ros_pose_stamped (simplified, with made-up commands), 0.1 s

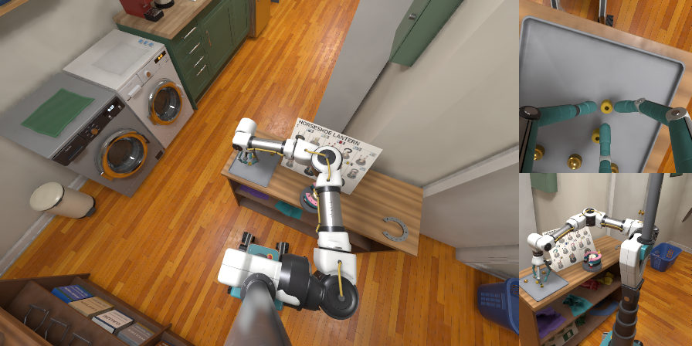R 546 196 52, 0 0 -100, 40 92 0, 27, tips 0 -20 199, 17 10 199, -18 10 199. Base. Camera 60 13 1014, 40 10 -91, 25 -97 0
pose: {position: {x: 0.5460, y: 0.1963, z: 0.0522}, orientation: {x: -0.202, y: -0.979, z: 0.001, w: 0.000}}
gripper: {position: 0.0275}
thumb: {thumb_x: 0.0000, thumb_y: -0.0201, thumb_z: 0.1992}
index: {index_x: 0.0172, index_y: 0.0104, index_z: 0.1992}
middle: {middle_x: -0.0178, middle_y: 0.0097, middle_z: 0.1994}
base: {forward: 0.0000, left: 0.0000, turn_left: 0.000}

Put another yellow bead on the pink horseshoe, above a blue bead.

pose: {position: {x: 0.5468, y: 0.1964, z: 0.0414}, orientation: {x: -0.202, y: -0.979, z: 0.001, w: 0.000}}
gripper: {position: 0.0276}
index: {index_x: 0.0167, index_y: 0.0103, index_z: 0.1992}
middle: {middle_x: -0.0179, middle_y: 0.0097, middle_z: 0.1994}
base: {forward: 0.0000, left: 0.0001, turn_left: 0.000}
